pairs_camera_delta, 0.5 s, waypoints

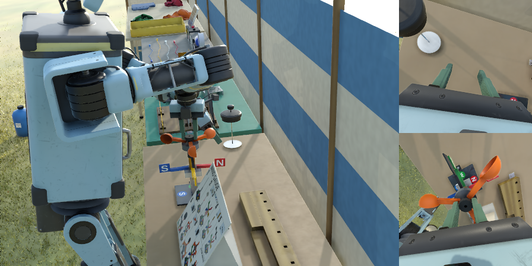R -34 8 1716, 7 91 40, 99 -1 -13, 30. L 68 15 1975, 56 74 37, 11 38 -92, 60. Base. Camera 1644, -7 -91 -41

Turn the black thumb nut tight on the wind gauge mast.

R: position x=-1 y=+2 z=-3 rotation rx=+3.6 ry=+55.2 rz=+23.5 grip=-6 | L: position x=+0 y=+1 z=+0 | base forward=+0 left=+0 turn_left=+0.0
